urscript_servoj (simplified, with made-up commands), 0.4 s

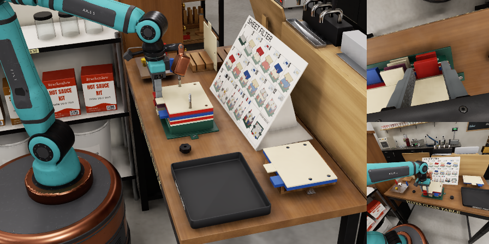R joints 37 -15 121 0 74 -26, 407 -259 93, 0 0 -100, 18 98 0, 41. Camera -73 -1692 897, 31 79 -52, 92 -39 -4
servoj([0.6424, -0.2612, 2.1136, 0.0017, 1.2843, -0.4577])
rq_move(159)

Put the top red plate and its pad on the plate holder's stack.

servoj([0.6433, -0.2584, 2.1275, 0.0016, 1.2692, -0.4581])
rq_move(252)
